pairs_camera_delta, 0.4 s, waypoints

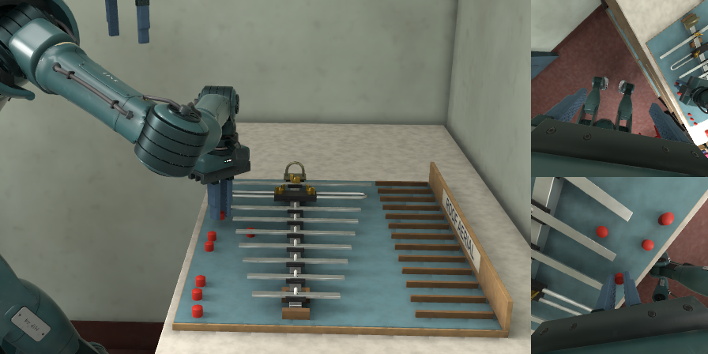R -85 64 1344, -1 94 35, -74 23 -63, 15. L -279 -292 1455, 0 94 34, 64 27 -72, 110. Base. Camera 564, 0 -94 -34

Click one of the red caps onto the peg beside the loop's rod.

R: position x=+45 y=-40 z=-8 rotation rx=+0.1 ry=-5.2 rz=-2.1 grip=-14 | L: position x=+0 y=+0 z=+0 | base forward=+0 left=+0 turn_left=+0.0
